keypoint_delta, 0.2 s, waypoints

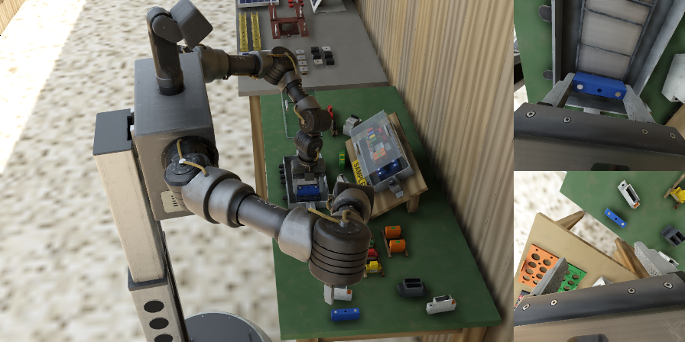R 156 1101 853, 0 100 0, 63 0 78, 110. L 111 1288 1412, 0 100 0, 100 0 4, 77. Base. Camera 1329, -3 65 76, 100 5 0

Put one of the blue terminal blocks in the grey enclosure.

R500500500 L500504498492499500511499501
